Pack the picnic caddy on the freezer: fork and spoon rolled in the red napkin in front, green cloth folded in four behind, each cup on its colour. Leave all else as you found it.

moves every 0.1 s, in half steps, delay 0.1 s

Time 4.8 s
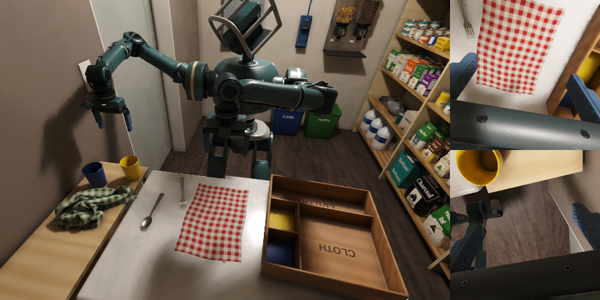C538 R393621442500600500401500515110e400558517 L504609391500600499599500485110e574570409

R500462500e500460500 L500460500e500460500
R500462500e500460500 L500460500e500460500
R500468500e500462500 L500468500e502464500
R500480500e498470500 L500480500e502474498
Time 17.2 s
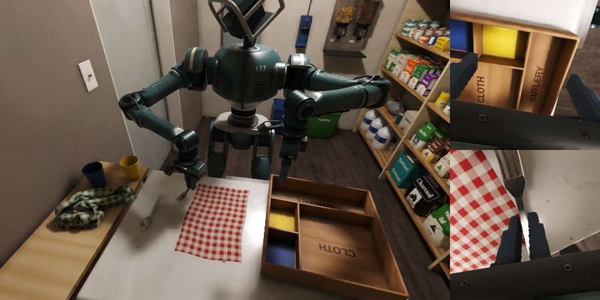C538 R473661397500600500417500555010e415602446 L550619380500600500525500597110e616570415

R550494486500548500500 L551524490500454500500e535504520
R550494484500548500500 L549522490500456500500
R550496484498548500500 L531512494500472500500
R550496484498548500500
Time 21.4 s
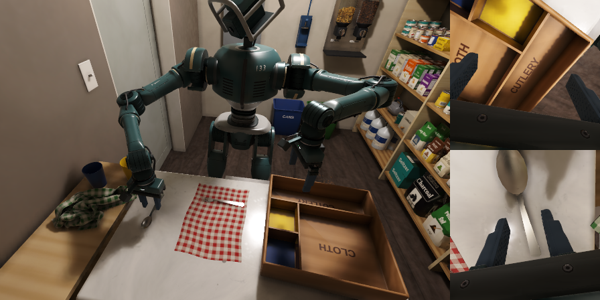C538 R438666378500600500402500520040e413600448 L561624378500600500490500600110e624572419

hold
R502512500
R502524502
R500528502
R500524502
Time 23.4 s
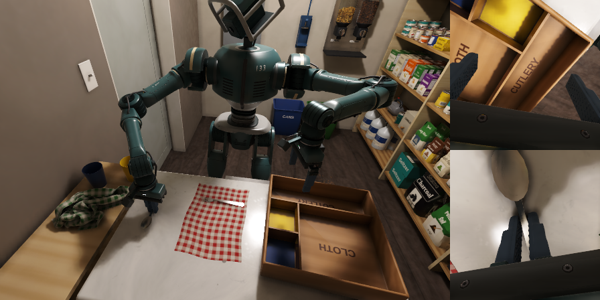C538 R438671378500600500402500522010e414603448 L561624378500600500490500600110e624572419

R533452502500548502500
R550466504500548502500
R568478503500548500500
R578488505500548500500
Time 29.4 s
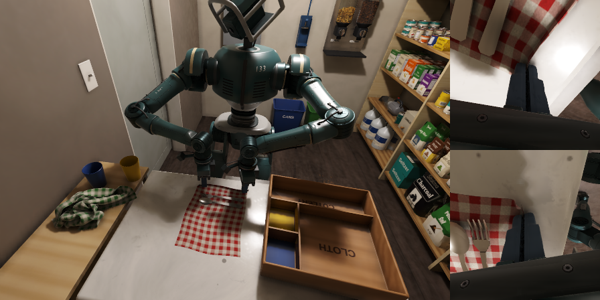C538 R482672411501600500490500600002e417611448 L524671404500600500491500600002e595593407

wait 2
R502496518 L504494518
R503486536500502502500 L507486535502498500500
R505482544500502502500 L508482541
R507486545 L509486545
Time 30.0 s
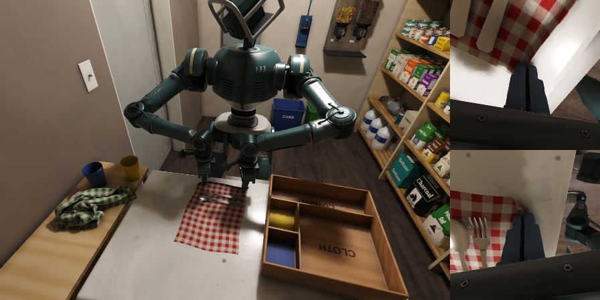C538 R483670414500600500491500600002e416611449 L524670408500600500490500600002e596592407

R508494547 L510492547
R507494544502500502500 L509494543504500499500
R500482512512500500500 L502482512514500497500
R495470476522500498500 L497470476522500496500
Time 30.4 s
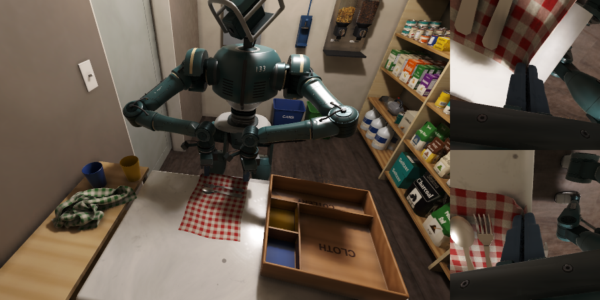C538 R485668425500600501491499600002e415612450 L526668418500600501490499599002e597592408

R493470456527500494500 L493470456525500495500
R492480451527500494500 L492480451527500494500
R490490449528500496500 L492492449527500494500
R489498447526500497500 L493502446525500495500
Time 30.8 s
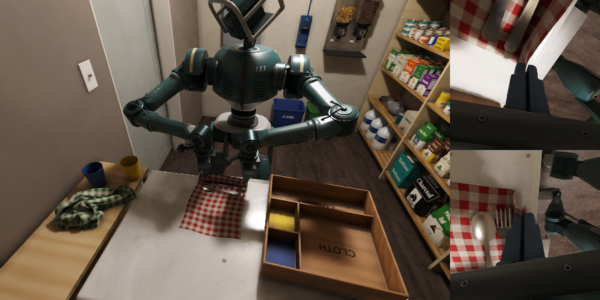C538 R483662416504597522490478597002e420608444 L524661409504597522490478597002e594591407

R492508449526500497500 L494510448525500495500
R492514453526500497500 L495514454525500495500
R492522463526500497500 L495522464525500495500
R492526473522500498518 L496526472522500496518
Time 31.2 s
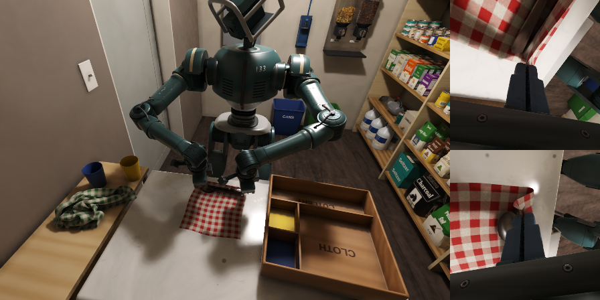C538 R481664405507591542489459591002e430609437 L523663398507590542489459590002e583597407

R495518487504500499500 L499518484504500499500
R498504492484500503500 L498504490484500503500
R498484480475500505500 L496484478474500503500
R494472460476500505516 L494472460476500503516
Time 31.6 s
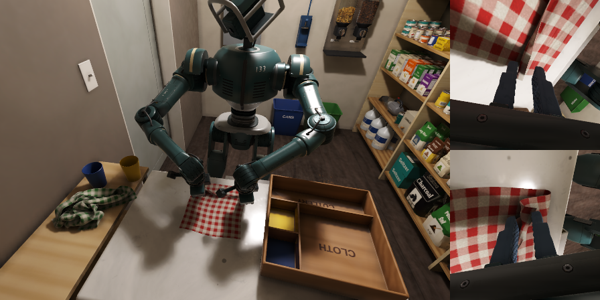C538 R481667402507590543489458590020e431610437 L522666395507590544489457590020e582598407

R490474443478500504500 L490472443478500504500
R490480431478500502500 L488480431478500504500
R488486421478500502500 L486486421476500505500
R485492415478500504500 L485494415478500504500
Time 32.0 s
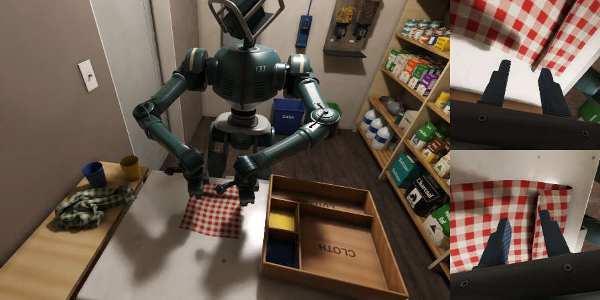C538 R478661388504597525491476597036e432604434 L520660381504597525490475596036e580592406

R486502411478500504500 L486502411478500502500
R486510411476500505500 L484510411478500502500
R486520413476498505500 L485520413478500504500
R488526423478498502500 L487528423478500504500
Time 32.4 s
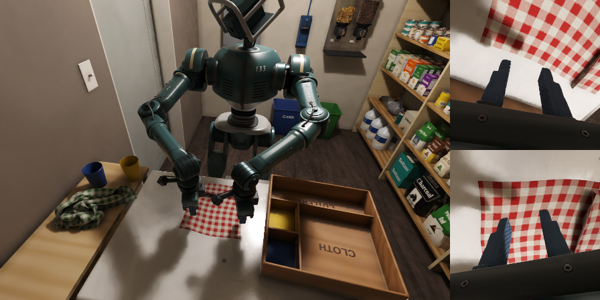C538 R475661371501599511491490599036e438602430 L517661364502599511490489599036e572592406

R492520453486500503500 L492522453486500501500
hold
L500500498498500500500
hold
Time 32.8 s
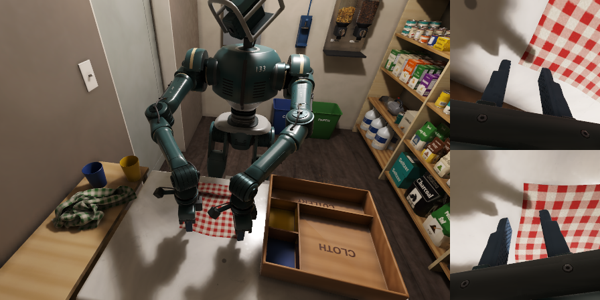C538 R474665360499600501491499600036e444602428 L515664353500600501490499599036e563595408

R498504500 L498502500
R489512506500500498500 L490512502498500500500
R480524512 L481524506
R482530510500500498500 L483530506498500500500
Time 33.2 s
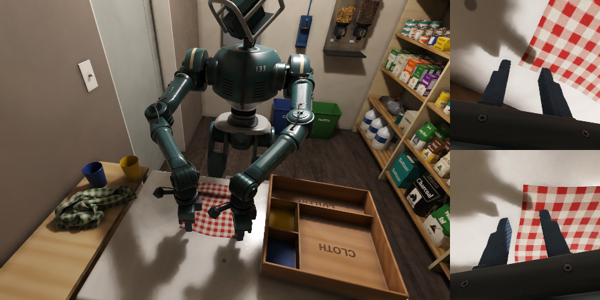C538 R473666361499600500491500600036e443602429 L515665353500600500490500600036e563595408

R489530506 L489530504
R496520503 L496520501
R498510500 L498512500
R500508500 L500510500
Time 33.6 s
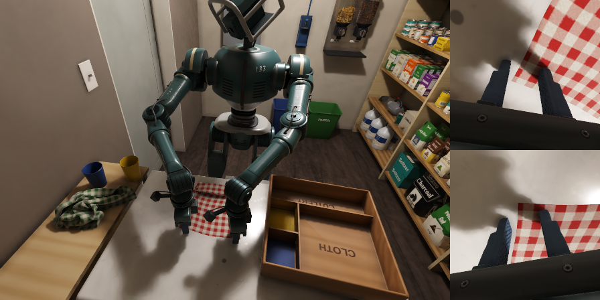C538 R470671362500600500491500600036e441605430 L512671354500600499490501599036e559599410

L500508500
hold
R500508500500500500464 L500508500500500500464
hold
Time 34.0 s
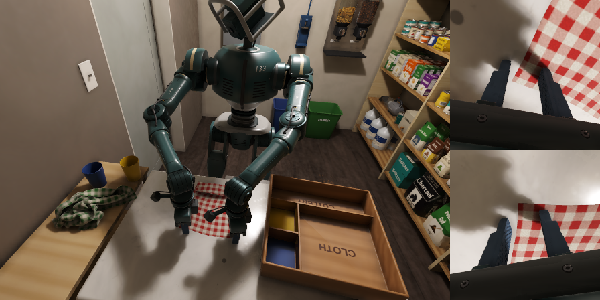C538 R470671362500600500491500600035e441605430 L512671354500600500490500600032e559599410

hold
L502506498
hold
hold
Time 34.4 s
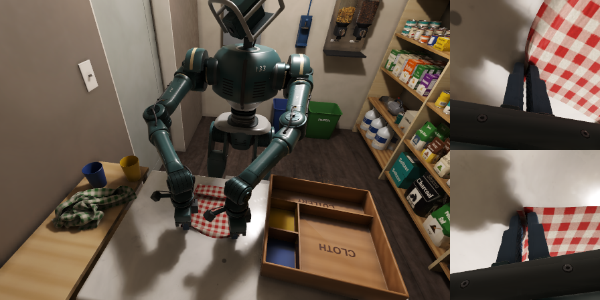C538 R470671362500600500491500600005e441605430 L512671354500600500490500600002e559599410

L502508498
R498508500
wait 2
R500484510496500501500 L504484507494500501500
R502460520490500502500 L506460517490500502500
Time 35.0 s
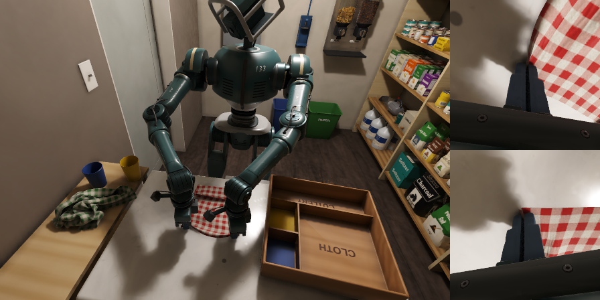C538 R470671362500600499491501600002e439605431 L511671354500600499490501600002e563597409

R503444526488500502500 L505442524488500502500
R504438538486500503500 L506436538486500503500
R506434552484500501500 L510432551484500503500
R509432564482500504500 L513432565484500503500
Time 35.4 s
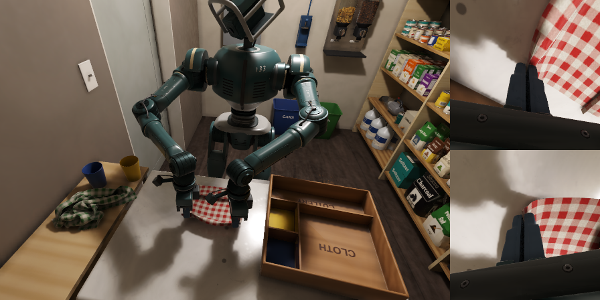C538 R471659370498599489490511599002e425600437 L513658361498599488490512599002e579586405

R511434573484500503500 L513434575484500501500
R512442581486500503500 L514442581486500501500
R513448585490500502500 L515448585490500500500
R514460589494500501500 L518458588
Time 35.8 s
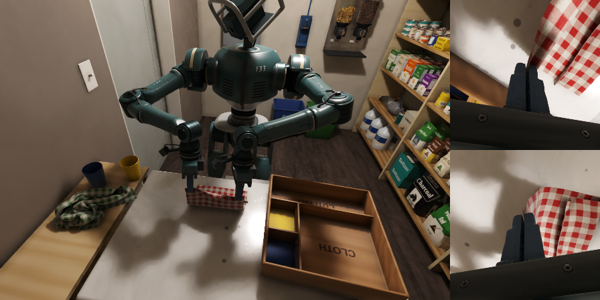C538 R473646384497597478490522597002e417596443 L515646376496597477490522597002e589578406

R515470593 L519470592498498500500
R515486595 L517486594e515478505
R515502595 L517502596e507484503
R513520593 L517520594502500498500
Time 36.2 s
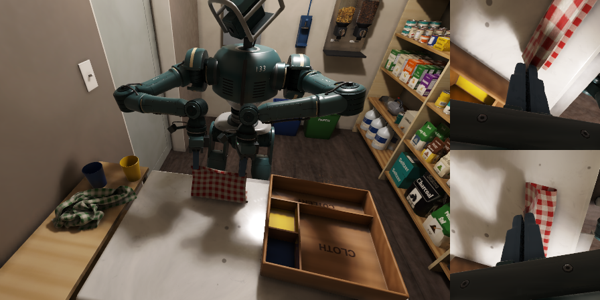C538 R477640407497597474490525596002e410594449 L519639399495596474490525596002e595571408

R514534591 L516532591
R513546583504500501500 L515546583504500497500
R511556573506500501500 L513558573506500499500
R510564557508500498500 L510564557508500498500
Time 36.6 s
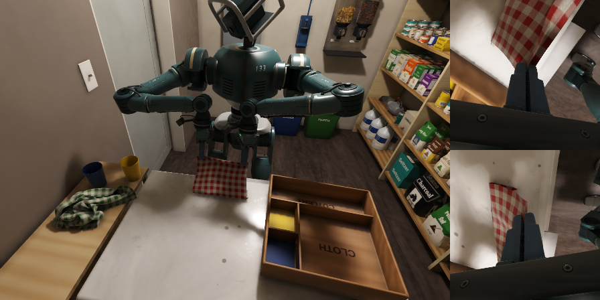C538 R480646424496597475490524597002e409599452 L522646416496597475490524596002e593574407

R507568544508500498500 L509568543507500496500
R504568532508500498500 L506568531507500496500
R505566524508500498518 L505566524508500498518e488542500
R503548516 L503548514506500499500e492524500
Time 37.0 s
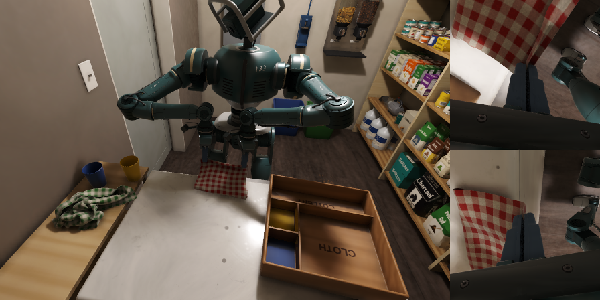C538 R482661435498598481490519598002e409607455 L524660427497598481490519598002e590584406

R501522506 L501522504e494514501
R500506500 L500506500e496504501
Le498500500
hold
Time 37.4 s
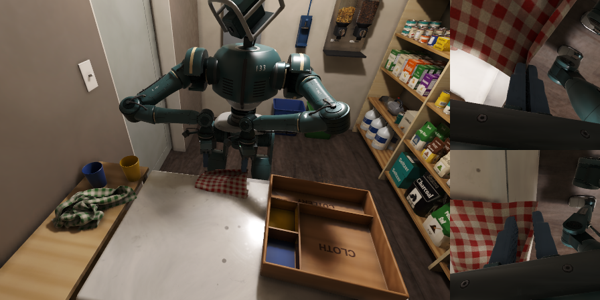C538 R482667437498598483490517598020e409610456 L524666428497599483490517598005e589587406

hold
hold
hold
hold
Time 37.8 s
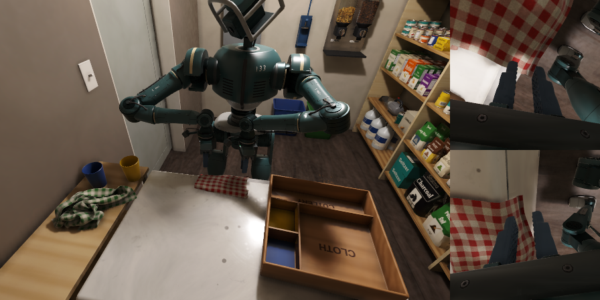C538 R482667437498598483490517598020e409610456 L524666428497599483490517598020e589588406

R487468496504492501500 L494478499504506499500
R474436493506482501520 L489456494508512498540
R460432482506480501500 L478456484507514496540
R447440468508480500500 L467464470507514496540
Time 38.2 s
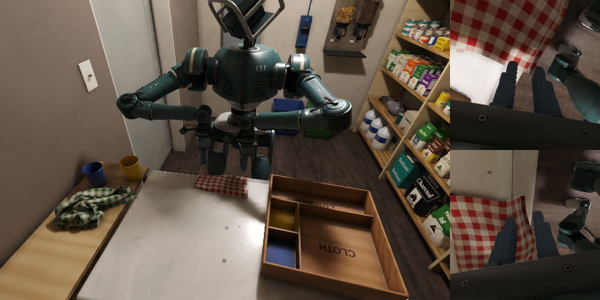C538 R479660436498599485484515598026e406605457 L523662428497599486495514599023e589584406

R436444456508480500500 L454474454510514498540
R433450450506480501500 L446486444510512498540
R428456447507480503500 L439498439507512496535
R423462444507480503500 L436508435507514496500
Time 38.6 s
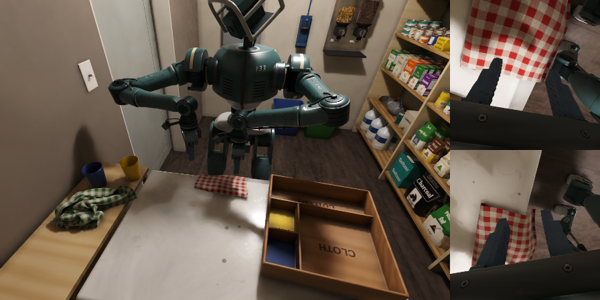C538 R466647427500599490469510595040e399594466 L514656419498600493505507600059e585581405

R421474444506480501500 L436516435508514498500
R419484445506480501500 L441520441508512498500
R418492445506480501500 L464514462504508499500
R415500444506480501500e498492502
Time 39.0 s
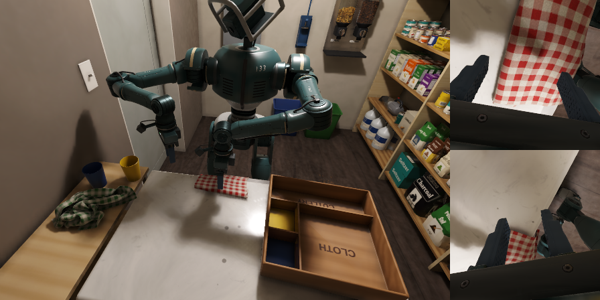C538 R449640415501600495455505589040e396590471 L500658405500600500515500599085e572585406

R413504444506480501500e501492496
R420506449506480501500
R451504469 L500502500
R485502489500496502500
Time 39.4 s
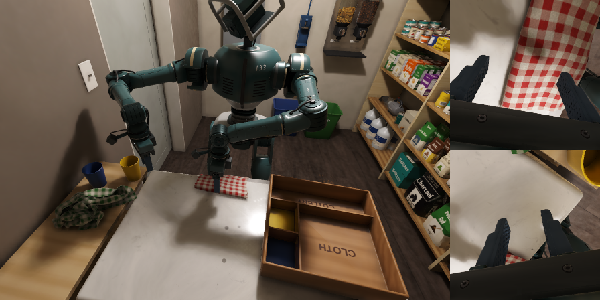C538 R430641403501600500442501582040e396588470 L498659403500600500516500599085e571586406

hold
hold
R500500500
hold
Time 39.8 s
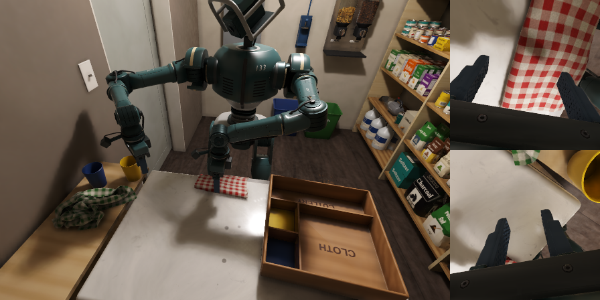C538 R428641401500600500441500580040e396588469 L498659403500600500516500599085e571586406

L505514503500500500495
L510540508
L511552512
L506546511
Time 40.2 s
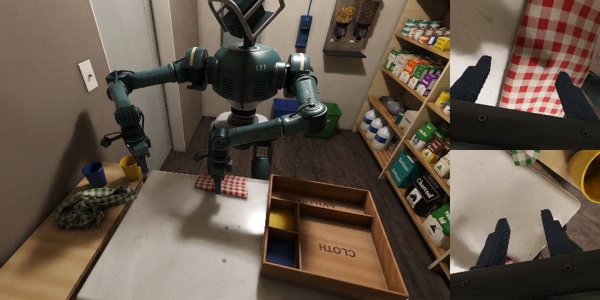C538 R428641401500600500441500580040e396588469 L499665404500600500516500599080e571588406

L503532505
L502514502
hold
hold
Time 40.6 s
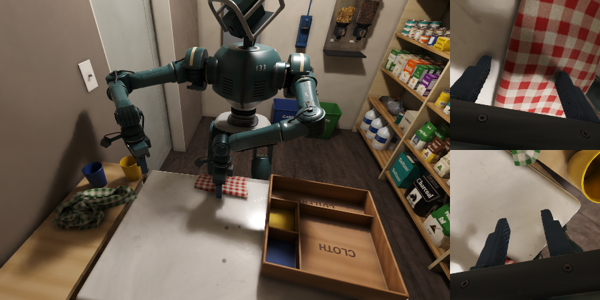C538 R428641401500600500441500580040e396588469 L500670405500600500516500599080e571592406

L500500500500500500460
L500500500500500500460
L500500500500500500460
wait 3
L500500500500500500460
L500500500500500500460
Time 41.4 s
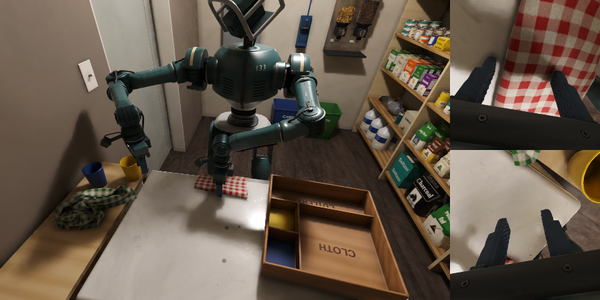C538 R428641401500600500441500581040e396588469 L500670405500600500516500599060e571592406

L500500500500500500460
L500500500500500500490
L500500500500500500490
L500500500500500500490
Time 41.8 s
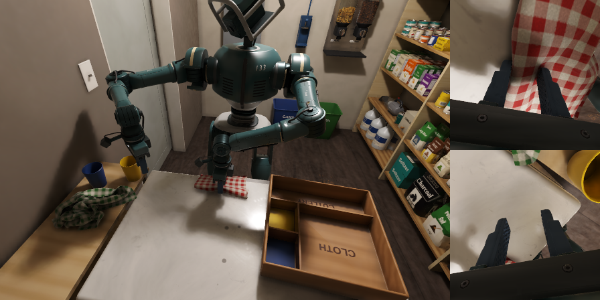C538 R428641401500600500441500581040e396588469 L500670405500600500516500599036e571592406

L500500500500500500490
L500500500500500500490
L500500500500500500490
L500500500500500500493
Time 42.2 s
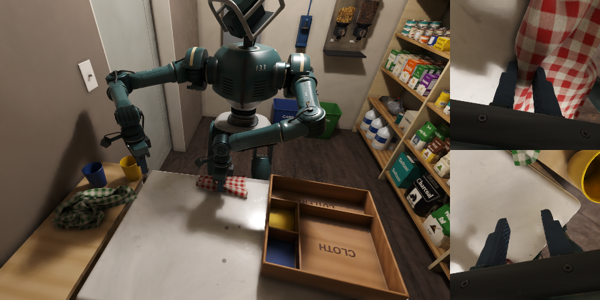C538 R428641401500600500441500581040e396588469 L500670405500600500516500599015e571592406

hold
hold
hold
hold
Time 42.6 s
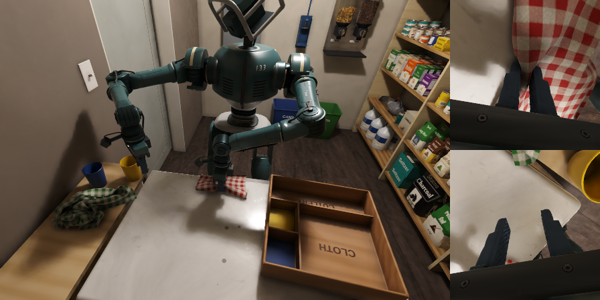C538 R428641401500600500441500581040e396588469 L500670405500600500516500599012e572592406

L502456498
L504410497500502500500
L509396496
L517402494500502500500
